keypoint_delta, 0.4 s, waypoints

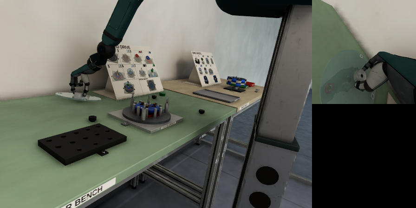R -320 256 950, -2 100 2, -95 -3 31, 23, tips 15 20 124, 16 71 126, 7 44 67. Base. Camera 297, 3 27 96, 99 -12 0

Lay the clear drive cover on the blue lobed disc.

R514492523459496459494497464t501515497i502485497m500500496 B500500500
